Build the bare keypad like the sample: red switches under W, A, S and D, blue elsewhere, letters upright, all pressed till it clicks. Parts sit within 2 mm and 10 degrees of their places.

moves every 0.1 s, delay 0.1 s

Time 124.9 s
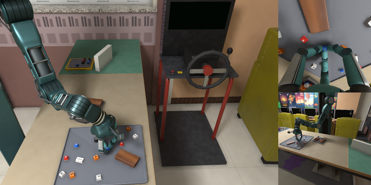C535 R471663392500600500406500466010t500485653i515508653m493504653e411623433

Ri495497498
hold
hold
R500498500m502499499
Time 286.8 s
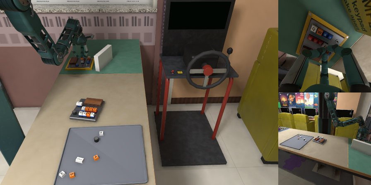C535 R408651576501600499502499400007t500495651i514508652m486508652e394613497

R499507513i494499498m505499498
R499508505i494499498m505499498
R500506501i494499498m505499498
R500504500i494499497m505499498
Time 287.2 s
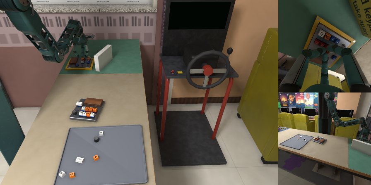C535 R408654581501600500503500400008t500495651i514508652m486508652e394611501

Ri494499497m505499498
Ri494499497m505499498
Ri494499498m506499498
Ri494499498m506498498
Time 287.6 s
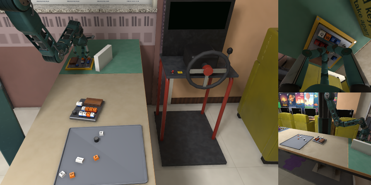C535 R408654581501600500503500400007t500495651i514508652m486508652e394611500

R500501499i494499498m506498498
Ri494499498m505499498
R500500500i494499497m505499497
Ri494499497m505499497
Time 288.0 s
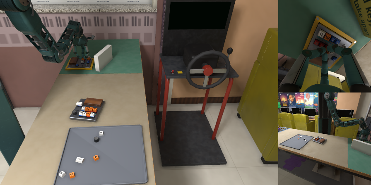C535 R408654581501600500503500400007t500495651i514508652m487508652e394612500

Ri494499497m505499497
Ri494499498m505499498
R500502500i494499498m505499498
R499505500499500501500i494499498m505499498
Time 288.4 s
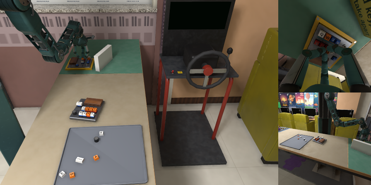C535 R408654581501600500503500400008t500496651i514508652m487508652e394612500

R499506500i494499497m505499498
R500505500i494499497m505499498
R500504500i494499497m505499498
R500504500i494499498m505499498
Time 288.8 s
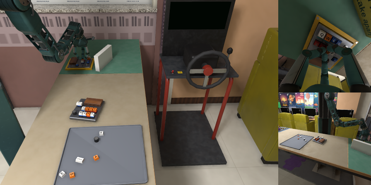C535 R408657581500600499503499400007t500496651i514508651m487508652e394611500

R500503500i494499498m506499498
Ri494499498m506499498
Ri494499498m506499498
Ri494499498m505499498
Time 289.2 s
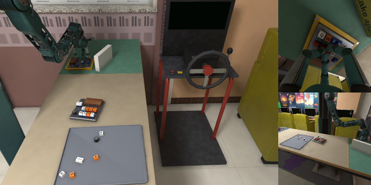C535 R408657581500600500503500400007t500496651i514508652m487508652e394612500

Ri494499498m505499498
Rt500501500i497500499m503499499
Rt500499500i500500499m501500500
Ri501500500m499501500
Rt500498500i501501500m498501500
Rt500497500i502501500m498501500
Rt500496500i503502500m497502500
Rt500494501i504502500m497502500
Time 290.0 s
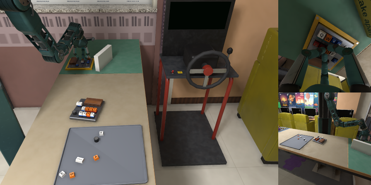C535 R408657581500600499503499400011t500494651i516509652m485509652e394612500

Rt500494501i502501500m499501500
Rt500494502i499500500m501499500
Rt500494502i497498500m503498500
R500498501i496498500
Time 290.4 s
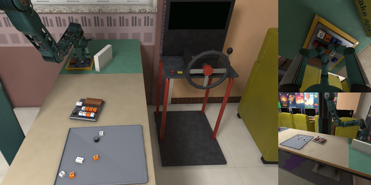C535 R408657580500600499503499400016t500492650i518510652m483510652e394612500

R500494501t500494503
R500492501t500494503i498499500
R500492501t500496501
R500494500t500496499m499500500
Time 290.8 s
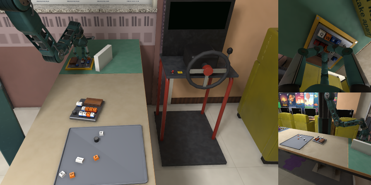C535 R408655581500600500503500400015t500486653i515508652m486508652e394611500

Rt500497499i501500500
Rt500498500i501501501
hold
hold
R500500496t500504500i496498500m504498500
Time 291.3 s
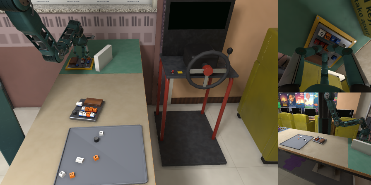C535 R408654581500600500503500400019t500482652i516509652m485509652e394611501

R501500492t500505500
R501501493t500505500i495497500
Rt500505500i495497500m504498500
R500501500t500505500m504498500
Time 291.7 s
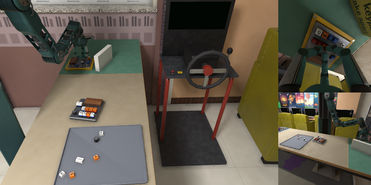C535 R408654579500600500503500400010t500487652i511507653m488507652e394612499

R500502500t500505500i495497500m504498500
R500505500t500505500i495497500m504498500
R500507500t500505500i495497500m504498500
R500509500t500504500m504497500
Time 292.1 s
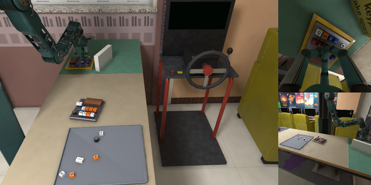C535 R408655579500600500503500400000t500492653i507504653m492505653e394612499

R500512500t500504498i494497497m505497498
R499513500t500506497i493496496m506496497
hold
R499513500
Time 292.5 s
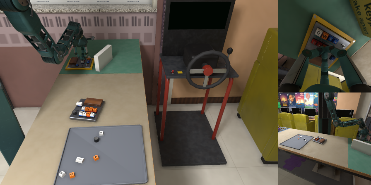C535 R408655579500600501503501400000t500493653i507504653m493504653e394612499

R499511500i493496497
R499505500
R499498500
R499493500
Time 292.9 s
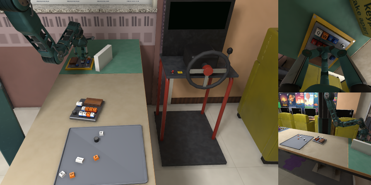C535 R408655579500600500503500400000t500493653i507504653m493504653e394612499

R499490500t500505497
hold
hold
hold
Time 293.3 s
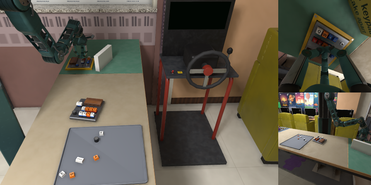C535 R408652578500600500503500400000t500493653i507504654m493504653e394612499

R501500501
Ri494497497
hold
R500498492t500503498i496498497m504498497
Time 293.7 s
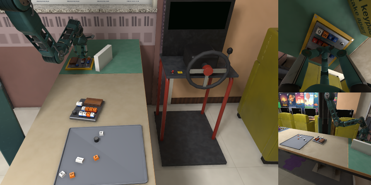C535 R408652579500600499503499400000t500493653i507504654m493504653e394612499

R501494480500501500500t500495499i503502499m498501499
R504493464500502500500t500487499i511506499m491505499
R507494451500503500500t500486500i513507500m489507500
R510496441499505500500i510506500
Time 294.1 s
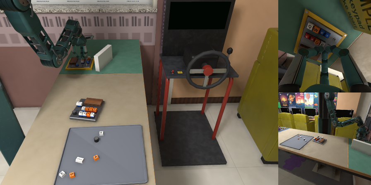C535 R409650569500600500501500400011t500485652i512507652m489506652e393615493

R513498435499507500500t500496500
R516499433499508500500
R518500434499510500500
R520501435499513500500t500501500i499500500
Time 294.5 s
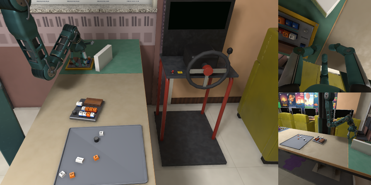C535 R414649543500600500491500400027t500478652i519511652m482511653e390620473

R521501434499515500500
R523500434499518500500
R524500435499521500500
R525501435499524500500
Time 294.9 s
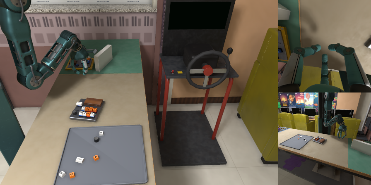C535 R422649516499600501469500405026t500479652i519511652m481511653e380621455

R525501436499527499500
R526501436498529499500
R528500437498531500500
R527500436498533500500
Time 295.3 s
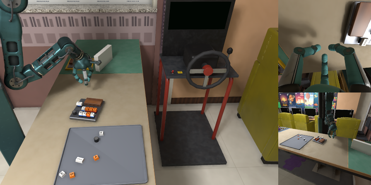C535 R432649490499600501436500423026t500479652i518511652m481511653e366619452

R524500434499534499500
R520501433498533499500
R519501433498532500500
R519500433499530500500
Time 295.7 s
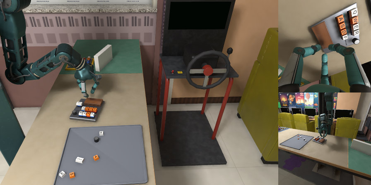C535 R440649464500600500408500460026t500479652i518511652m481511653e364619463

R518500432499528500500
R516500431498526500500
R513500430498524500500
R509500430499522500500
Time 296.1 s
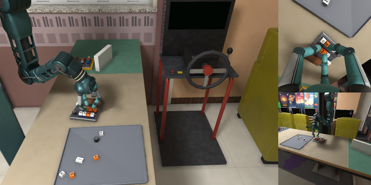C535 R446649436499600500400500497026t500479652i518511652m481511653e377621466

R506500430499520500500
R502500430499518500500
R498499430498517500500
R494499430498517500500
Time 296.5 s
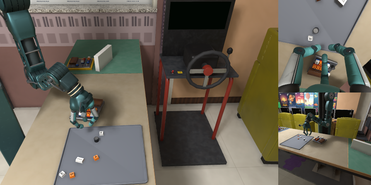C535 R448649409500600501403500524026t500479652i518511652m481511653e389621457

R490500430499516500500
R485501432499515500500
R482503434499514500500
R481505443499512500500
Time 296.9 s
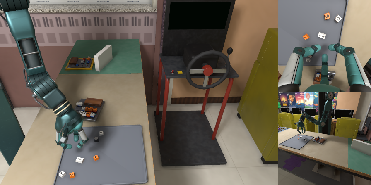C535 R442649381500600500410500544026t500479652i518511652m481511653e396618443

R484507456499510500500
R487510469499507500500
R491513479499504500500
R494513487499502500500
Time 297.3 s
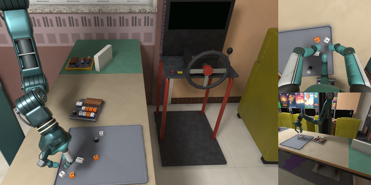C535 R436652365500600500417500555026t500479652i518511652m481511653e397615433

R497510494
R499506498499501500500
R500504500
R501503501
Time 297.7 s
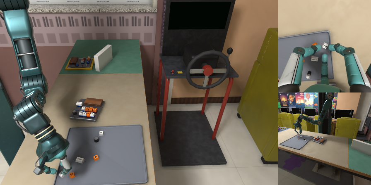C535 R435656362500600500418500557026t500479652i518511652m481511653e397615432

hold
hold
hold
R499500500500493500500
R499499500501484500500
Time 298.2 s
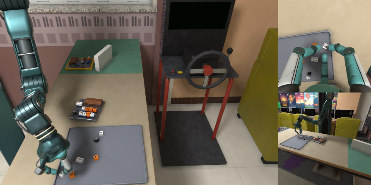C535 R435657362500600499418500557026t500479652i518511652m481511653e397615432

R499499500501476500500
R499499501500471500500
R499499501500467500500
R499499501500466500500
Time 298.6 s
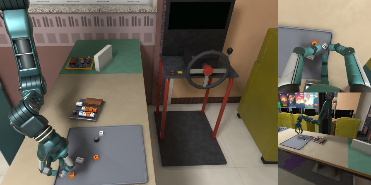C535 R435656363500600500405500530026t500479652i518511652m481511653e397614429

R498498500500466500500
R498499501501467500500
R499498501501472500500
R500499501501478500500
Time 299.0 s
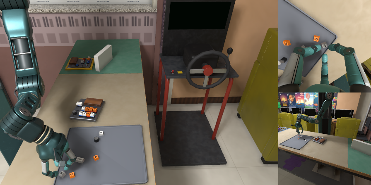C535 R434656363500600500402500482026t500479652i518511652m481511653e397611422

R500499501500484500500
R500500500500488500500
R499502500500493500500
R499505500
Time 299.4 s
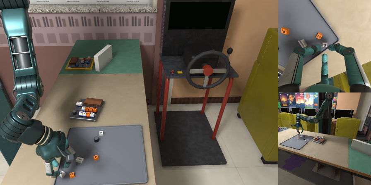C535 R434656363500600500409500458026t500479652i518511652m481511653e399608418

R500505500
R500503500
R500501500
R500501500
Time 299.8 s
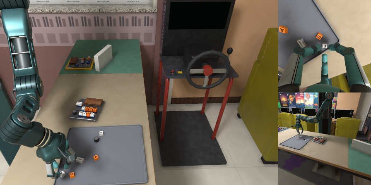C535 R434657363500600500410500456026t500479652i518511652m481511653e399608418

hold
hold
hold
R500499500500507500500
R501499500500515500500
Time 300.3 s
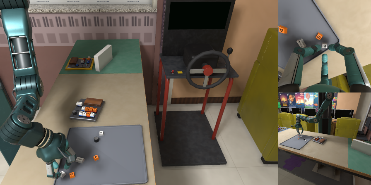C535 R434658363500600500410500456026t500479652i518511652m481511653e399608418

R501499500500524500500
R501498500500529500500
R501497500500532500500
R501498500500533500500
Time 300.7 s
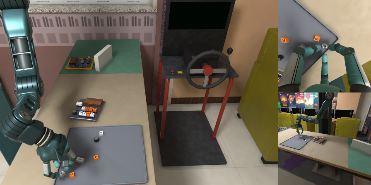C535 R434657363500600500401500484026t500479652i518511652m481511653e397611422

R501498499499534500500
R501498499499533500500
R501498500500528500500
R501498500500521500500
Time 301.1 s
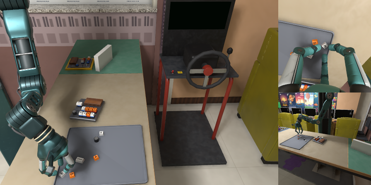C535 R435656363500600500405500531026t500479652i518511652m481511653e397614429

R501499500500516500500
R501500500499512500500
R501502500499507500500
R500505500
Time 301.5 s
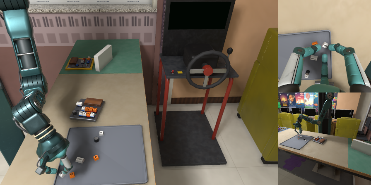C535 R435656363500600500416500554026t500479652i518511652m481511653e397615431

R499505500
R500504500
hold
hold
